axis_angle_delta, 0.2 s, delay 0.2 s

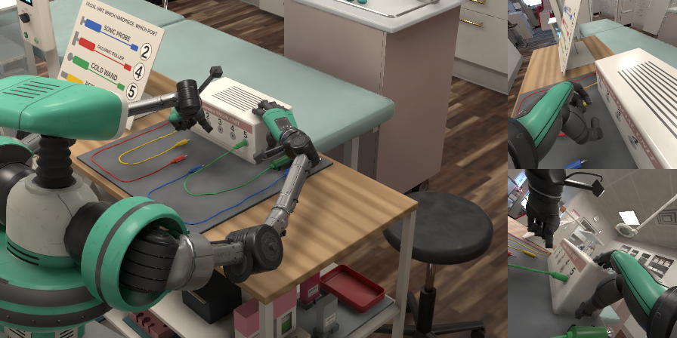R 740 23 97, 39 64 -66, 33 57 75, 96, tips 15 -12 123, 21 106 124, 4 106 125, -13 107 122, -28 104 102. L 688 188 83, 47 -10 -88, -21 -98 0, 17, tips 18 -24 107, 17 -70 108, 6 -44 74, -10 -40 66, -21 -39 60. Base. Camera -636 -996 1037, 68 52 -52, 60 -80 -2

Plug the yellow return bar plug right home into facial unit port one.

right position: 0.0 -0.1 -1.6; rotation: -0.77 0.62 0.12 2.3; gripper: 8.9; thumb: 0.0 0.0 0.0; index: 0.0 -1.4 0.4; middle: 0.1 -2.2 0.1; ring: 0.0 0.0 0.0; little: 0.0 0.0 0.0
left position: -0.1 6.7 -3.1; rotation: 0.18 0.32 -0.93 1.0; thumb: 0.0 0.0 0.0; index: 0.0 0.1 0.1; middle: 0.0 0.0 0.0; ring: 0.0 0.0 0.0; little: 0.0 0.0 0.0
base: 0.0 0.0 0.0
